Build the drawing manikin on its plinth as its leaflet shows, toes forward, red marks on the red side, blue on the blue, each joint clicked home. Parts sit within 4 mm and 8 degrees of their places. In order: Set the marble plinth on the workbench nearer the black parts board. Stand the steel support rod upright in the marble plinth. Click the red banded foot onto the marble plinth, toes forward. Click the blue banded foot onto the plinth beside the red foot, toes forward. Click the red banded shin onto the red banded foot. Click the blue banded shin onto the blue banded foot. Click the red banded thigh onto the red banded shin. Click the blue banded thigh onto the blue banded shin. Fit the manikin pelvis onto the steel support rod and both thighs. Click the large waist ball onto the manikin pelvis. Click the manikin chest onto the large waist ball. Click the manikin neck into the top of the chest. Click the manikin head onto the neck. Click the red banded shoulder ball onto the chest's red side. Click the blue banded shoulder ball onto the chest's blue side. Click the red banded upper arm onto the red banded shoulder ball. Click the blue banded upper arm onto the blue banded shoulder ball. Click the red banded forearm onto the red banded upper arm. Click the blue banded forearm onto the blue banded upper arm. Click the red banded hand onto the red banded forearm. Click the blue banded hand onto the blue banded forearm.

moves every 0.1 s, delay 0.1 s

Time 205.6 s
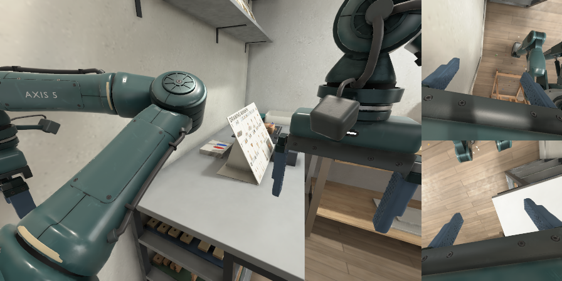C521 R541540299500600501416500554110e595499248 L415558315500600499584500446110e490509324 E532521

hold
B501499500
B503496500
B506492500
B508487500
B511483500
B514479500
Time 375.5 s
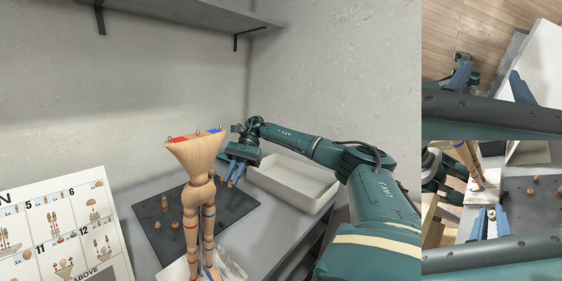C520 R516565358452562438421501561015e587542333 L380591176500600500429500570065e406501237 E460520

R493451475
R494452476500501500500
R494451476500501500500
R493451475499502500500e497486500
R493452475e495484501
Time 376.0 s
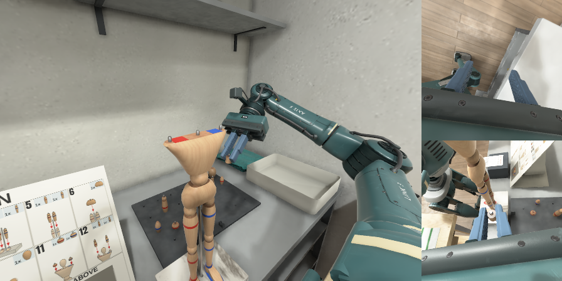C520 R513538344450562439423500564015e588537332 L380591176500600500429500570065e406501237 E460520

R493451475500501500500e492486503
R493452475500501500500
R492457475
R490464475499501501500
R485479474500502501500
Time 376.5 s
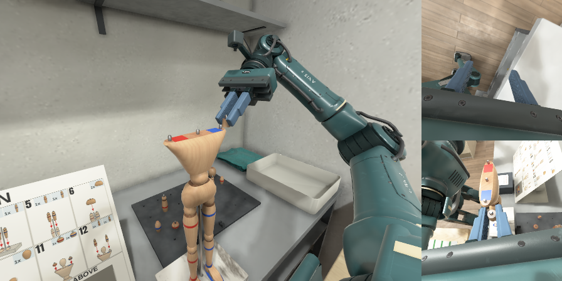C520 R509512331449562440424501565015e582528334 L380590176500600500429500570065e406501237 E460520

R482492473
R483502477
R486506483
R492504491499500500500
hold
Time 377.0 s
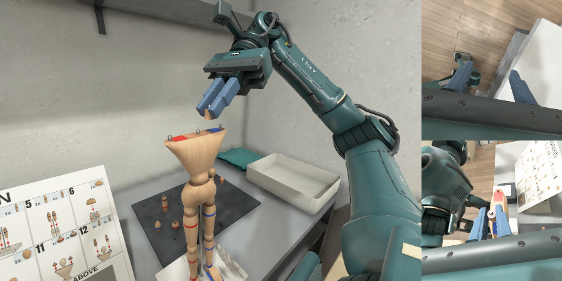C520 R501510319448562441425500566015e581527334 L380590176500600500429500570065e406501237 E460520

hold
hold
R495504500
R490507499
R491507499
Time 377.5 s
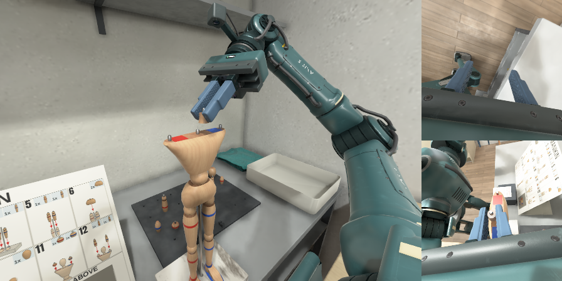C520 R498511318448562441425501566015e580527334 L380590176500600500429500570065e406501237 E460520

R496505499501500500500
R499506500e503499498
R500506500
R500504500
hold
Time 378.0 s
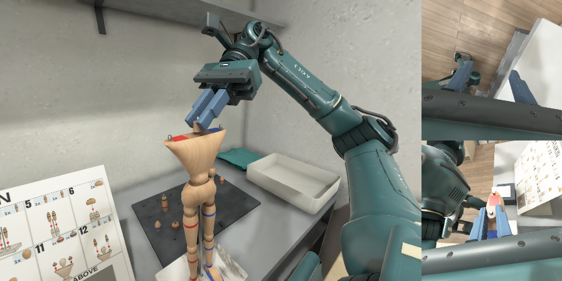C520 R497514318448562441425500566015e581528334 L380590176500600500429500570065e406501237 E460520

hold
hold
R500504500
R500508500
R500509500
R500512500
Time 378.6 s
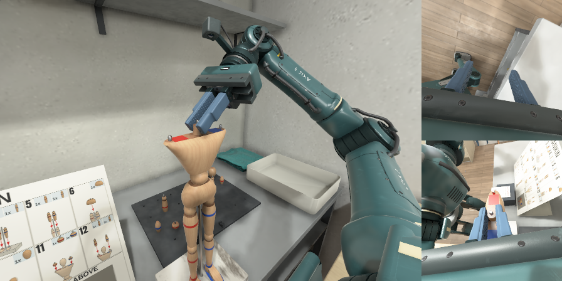C520 R497515318447561441425499566015e582529334 L380590176500600500429500570065e406501237 E460520

R500512501
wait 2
R500511501
R500512500
R500513501
R500513501
